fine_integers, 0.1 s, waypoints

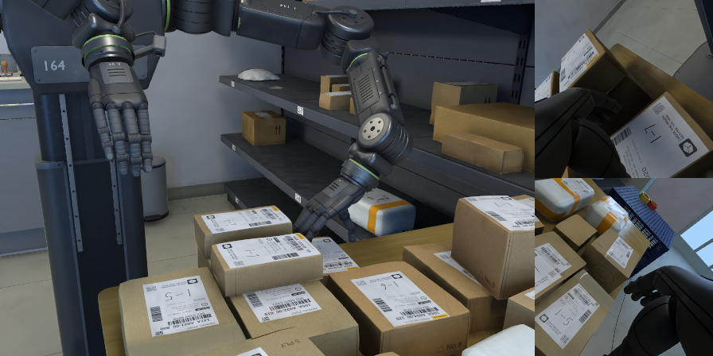R 448 -1 260, 0 0 -100, 100 0 0, 81, tips 13 -10 103, 18 89 104, 3 90 105, -11 90 102, -24 88 86. L 424 308 65, 0 0 -100, 14 99 0, 81, tips 13 15 101, 18 -93 101, 4 -94 103, -10 -94 100, -24 -92 83. Camera 1064 -120 422, -85 43 -30, 45 89 1
44806,-125,25988,-22217,-22211,48,8060,1253,-1036,10329,1775,8899,10427,330,8962,10528,-1055,8990,10218,-2367,8784,8576,42380,30802,6484,-2213,-31315,-53,8060,1257,1459,10070,1805,-9342,10143,372,-9350,10329,-1024,-9425,10013,-2362,-9223,8252

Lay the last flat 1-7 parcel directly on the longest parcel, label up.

44764,-119,25959,-22218,-22208,21,8060,1252,-1034,10329,1776,8898,10428,330,8961,10528,-1056,8989,10218,-2367,8783,8577,42330,30824,5505,-2218,-31323,48,8060,1254,1389,10157,1808,-9380,10154,397,-9429,10330,-1109,-9349,10006,-2355,-9181,8319
